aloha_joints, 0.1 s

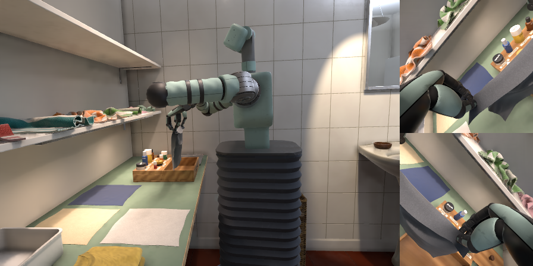R joints 56 47 -45 139 96 -135 126, 377 -113 300, 0 1 -100, 100 10 0, 0, tips 14 35 103, 17 47 105, 4 47 104. L joints 79 44 -67 137 105 -136 158, 359 72 300, 0 0 -100, -100 -10 0, 0, tips 16 -37 103, 17 -46 105, 4 -43 103. Torso joints 343. Base. Camera 14 1196 438, 19 -97 -14, -98 -19 -4
[1.381, 0.769, -1.169, 2.387, 1.834, -2.382, 2.761, 0.00, 0.016, -0.037, 0.103, 0.017, -0.046, 0.105, 0.004, -0.043, 0.103, 0.986, 0.825, -0.779, 2.423, 1.671, -2.355, 2.205, 0.00, 0.014, 0.035, 0.103, 0.017, 0.047, 0.105, 0.004, 0.047, 0.104, 0.343, 0.000, 0.000, 0.000]

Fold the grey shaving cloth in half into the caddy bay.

[1.466, 0.681, -1.235, 2.331, 1.846, -2.357, 2.822, 0.00, 0.017, -0.062, 0.087, 0.016, -0.026, 0.095, 0.004, -0.037, 0.100, 0.897, 0.903, -0.688, 2.465, 1.663, -2.310, 2.108, 0.00, 0.017, 0.061, 0.088, 0.016, 0.027, 0.095, 0.004, 0.038, 0.100, 0.343, 0.000, 0.000, 0.000]
